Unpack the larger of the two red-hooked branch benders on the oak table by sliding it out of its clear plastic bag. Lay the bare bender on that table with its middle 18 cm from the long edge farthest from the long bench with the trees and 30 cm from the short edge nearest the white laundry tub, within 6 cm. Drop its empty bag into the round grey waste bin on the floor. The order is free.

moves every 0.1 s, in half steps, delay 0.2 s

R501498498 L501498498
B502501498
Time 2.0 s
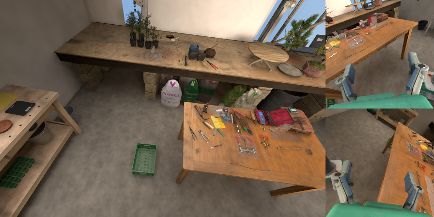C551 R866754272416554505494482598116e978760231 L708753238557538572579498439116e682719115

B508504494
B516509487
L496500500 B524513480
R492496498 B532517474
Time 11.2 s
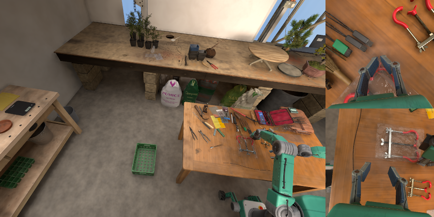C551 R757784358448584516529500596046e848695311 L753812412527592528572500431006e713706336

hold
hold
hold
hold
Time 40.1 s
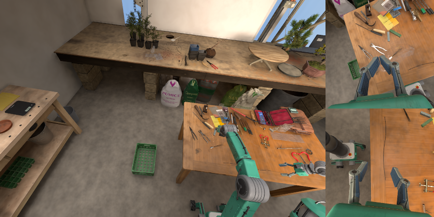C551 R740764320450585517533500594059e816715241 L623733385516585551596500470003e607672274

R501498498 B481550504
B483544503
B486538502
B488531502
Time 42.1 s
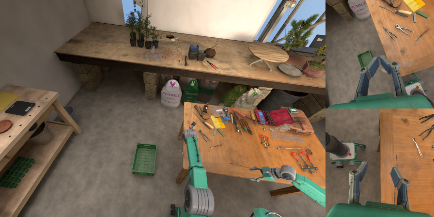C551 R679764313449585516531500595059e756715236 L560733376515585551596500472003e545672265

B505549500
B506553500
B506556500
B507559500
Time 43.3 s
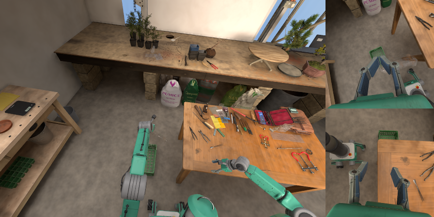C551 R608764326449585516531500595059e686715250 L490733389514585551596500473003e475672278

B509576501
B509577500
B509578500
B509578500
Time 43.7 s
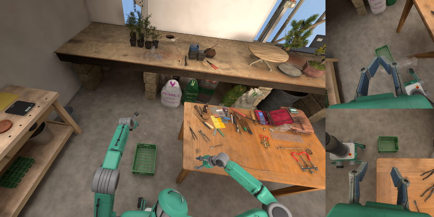C551 R573764333449585516531500595059e647715257 L454733396514585551596500473003e436672285

B509579500
B509579500
B509579501
B509579501
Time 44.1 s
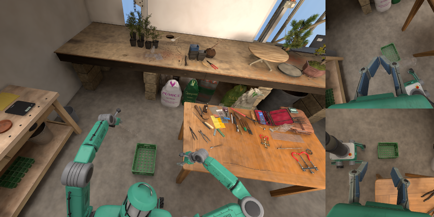C551 R541764339449585516531500595059e614715263 L422733402514585551596500473003e404672291

B509578500
B509576500
B509576500
B509575500
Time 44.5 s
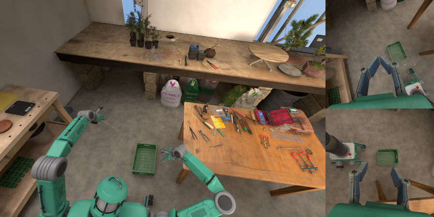C551 R512764344449585516531500595059e590715267 L393733407514585551596500473003e379672295

B508573500
B508572501
B508570501
B508568500
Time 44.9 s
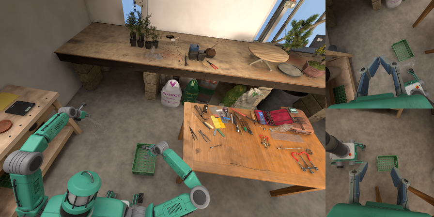C551 R481764350449585516531500595059e559715273 L362734413514585551596500473003e348672301

B507565500
B507563500
B507561500
B507558500
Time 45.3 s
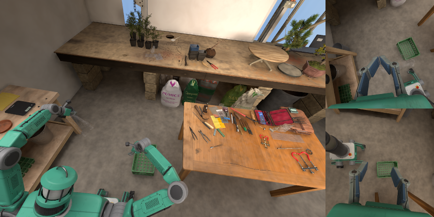C551 R452764355449585516531500595059e531715278 L333734418514585551596500473003e320672306

B506555501
B506552501
B506548500
B506545500
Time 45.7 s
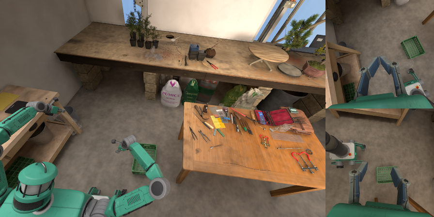C551 R428764359449585516530500595059e507715283 L309733422514585551596500473003e296672310

B505542500
B504538500
B503534500
B503530500
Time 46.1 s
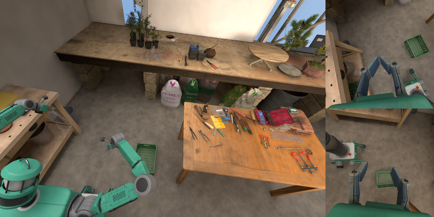C551 R407764363449585516530500595059e484715287 L288734426514585551596500473003e273672314

B503527500
B503523500
B502518500
B502514500
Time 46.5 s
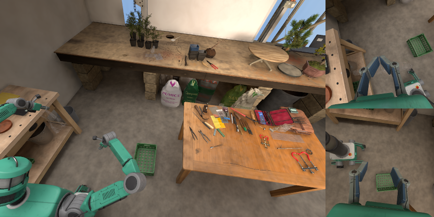C551 R395764365449585516530500595059e472715289 L276733428514585551596500473003e262672316

B501510500
B501506500
hold
B503500501
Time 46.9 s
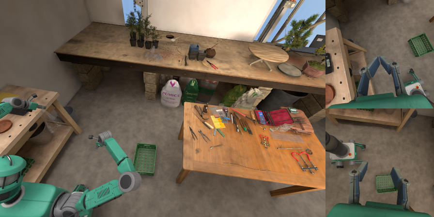C551 R390764366449585516530500595059e468715290 L271733429514585551596500473003e258672317

B507500501
B513500501
B518500501
B522500502
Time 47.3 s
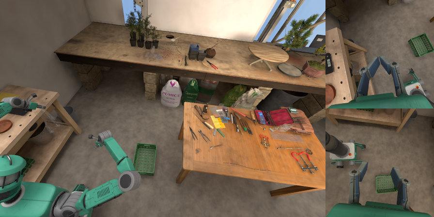C551 R390764368449585516530500595059e468715293 L271733430514585551596500473003e257672320

B527501503
B532501503
B536500504
B540500504
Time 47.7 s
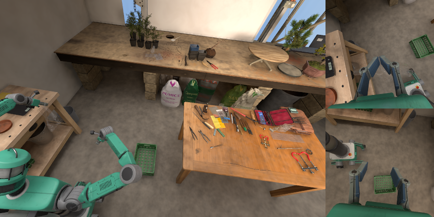C551 R389764379449585516530500596059e468715305 L270733440514585551597500474003e257672330

B545500505
B549500505
B553500505
B556501505
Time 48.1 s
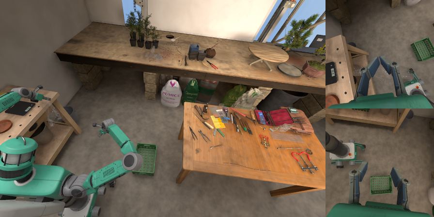C551 R389764394449585515529500596059e468715319 L268733454513585551597500475003e257672342

B559501506
B562501507
B566500507
B568500506
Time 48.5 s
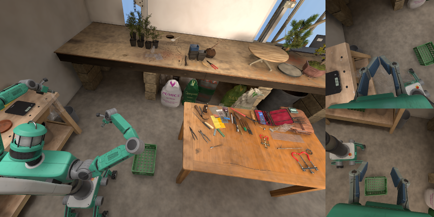C551 R388764422449585514527500596059e468715352 L266733480512585552597500477003e257672371

B571500507
B572501507
B574501508
B575501508
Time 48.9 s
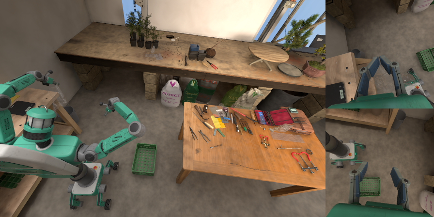C551 R386764448448585513525500597059e468715376 L264733504511585552598500478003e257672391

B577501508
B577501507
B579501508
B579501508
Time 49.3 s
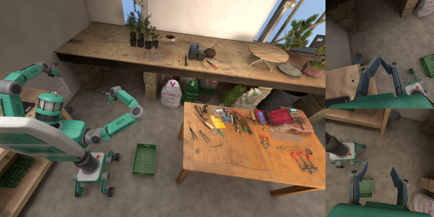C551 R383764481448585512523500597059e467715411 L260733534510585552598500481003e255672421

B579501508
B578501508
B577501508
B577501508
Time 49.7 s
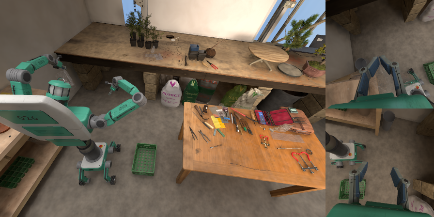C551 R379764520448585511520500598059e465715456 L255734569509585552599500483003e252672461

B575500507
B574500507
B572501507
B569501507
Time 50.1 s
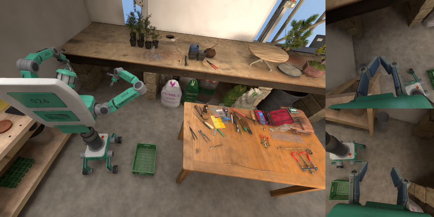C551 R375764553448585510518500598059e462715491 L249734600508585552599500485003e250672491

B567501507
B565501507
B562501506
B558500506
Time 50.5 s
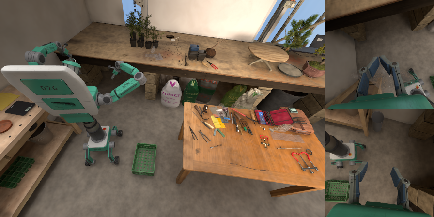C551 R371764583447585509516500599059e459715522 L244733627507585553599500487003e246672518

B555500506
B551500505
B547501504
B543501504
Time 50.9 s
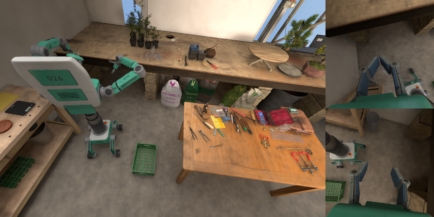C551 R367764608447585508514500599059e456715547 L239733650506585553599500489003e244672540

B539500504
B535500504
B530500503
B525500503
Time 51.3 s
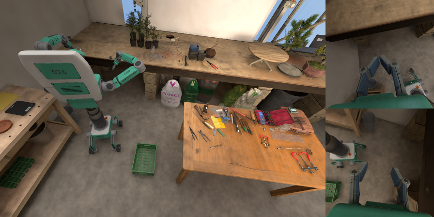C551 R363764626447585507513500599059e453715566 L235734667505585553600500490003e241672556

B521500502
B516500502
B511500501
B506500501
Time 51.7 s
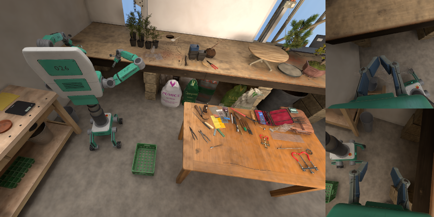C551 R361764635447585507513500599059e452715574 L233733675505585553600500491003e240672563

hold
hold
hold
hold
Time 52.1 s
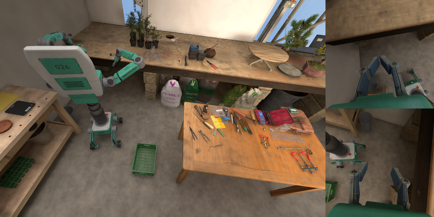C551 R361764639447585506512500599059e452715578 L232733678505585553600500491003e240672566

hold
hold
hold
hold
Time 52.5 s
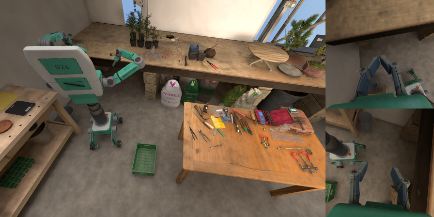C551 R361764639447585507512500599059e452715578 L232733678505585553600500491003e240672566

hold
hold
hold
hold
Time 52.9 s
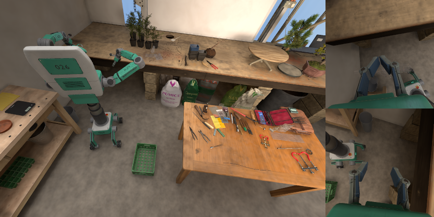C551 R361764639447585507512500599059e452715577 L232733678505585553600500491003e240672566

hold
hold
hold
hold
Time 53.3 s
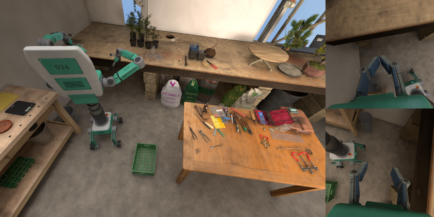C551 R361764639447585507512500599059e452715577 L232733678505585553600500491003e240672566

hold
hold
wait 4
B502499503
B505496508
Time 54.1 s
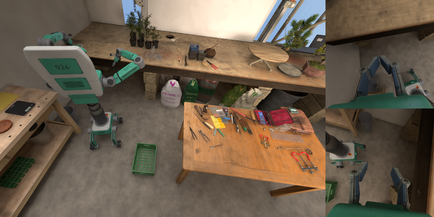C551 R361764639447585507512500599059e452715577 L232733678505585553600500491003e240672566

B509492516
B514489524
B519485533
B523482540
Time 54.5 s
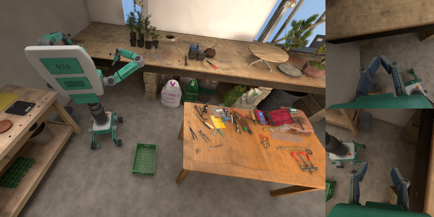C551 R358764644447585504508500600059e452715587 L228733678502585553600500496003e240672567

B527479547
B531476554
B535474561
B539472566
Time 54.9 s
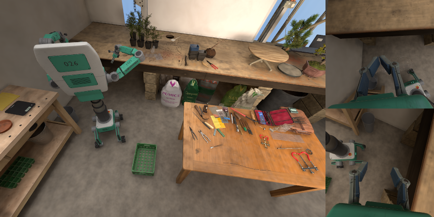C551 R350764659447585498497500600059e450715609 L217733679497585553600500507003e242672569

B542470571
B544468575
B546466580
B548465582
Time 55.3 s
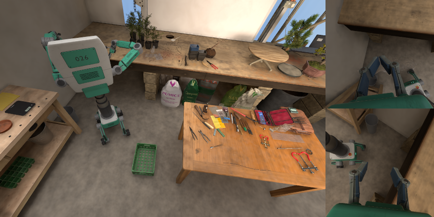C551 R332764684448585488478500597059e441715651 L198733677486585551597500526003e243672573

B550464585
B551464586
B551463587
B551463587
